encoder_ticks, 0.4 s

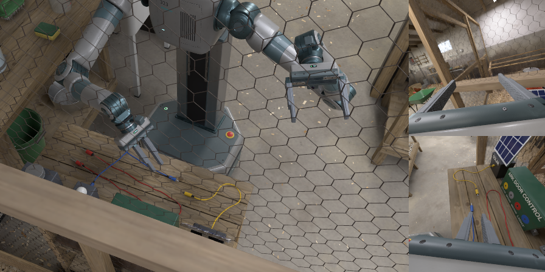R joints 62 9 -60 94 -113 75 -3, 619 169 70, 12 62 -78, 97 -25 -6, 26. L joints 13 68 43 136 -139 88 27, 488 622 465, 90 43 -7, 42 -90 -16, 128. Torso joints 671. Base. Camera 1310 636 1388, -54 -23 -81, -43 90 4
2755,2155,1364,3115,763,2900,2016,26,2191,2822,2543,3595,465,3048,2353,128,671,0,0,2048

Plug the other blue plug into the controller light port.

2789,2101,1325,3038,810,2919,1874,26,2192,2823,2542,3596,465,3049,2354,128,671,0,0,2048
